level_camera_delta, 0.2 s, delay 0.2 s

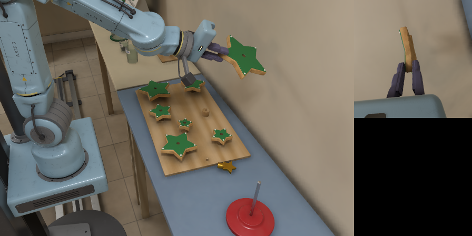R 108 385 716, 91 39 16, -42 87 25, 16. Camera 719, 0 64 77, 100 0 0

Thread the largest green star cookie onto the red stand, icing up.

R512506397490507478498
